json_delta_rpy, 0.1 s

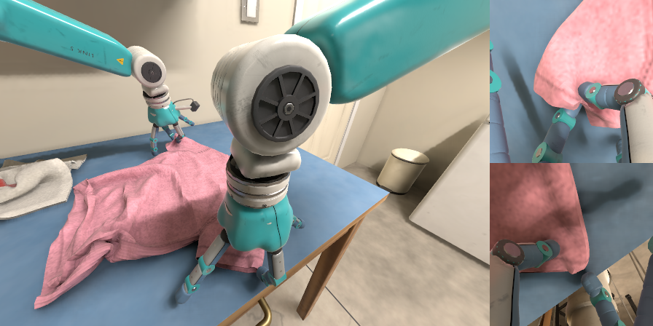R 295 0 19, 0 1 -100, -83 -56 -1, 32, tips 0 -23 123, 93 0 111, 0 22 123, -95 0 110. L 648 259 44, 33 5 -94, -43 -88 -20, 0, tips 0 17 121, 85 0 117, 0 4 122, -76 0 122. Base. Head 3 32. Camera 167 4 254, 85 4 -52, 5 -100 0

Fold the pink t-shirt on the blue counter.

{"right": {"position": {"x": 0.0, "y": 0.0, "z": -1.0}}}
